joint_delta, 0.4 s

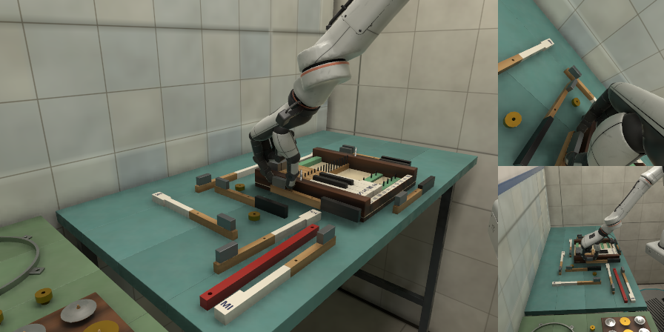R joints 7 16 124 -80 23 70, 600 -135 61, -8 -23 -97, 94 -34 0, 20, tips 21 36 177, 22 93 178, 9 62 96, -14 58 86, -30 57 77. Torso joints 486. Base. Camera 341 605 350, 39 -86 -31, -91 -41 -1

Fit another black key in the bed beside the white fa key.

R562447445786522139485t500507499i501494499m500500497r500501497l500500499
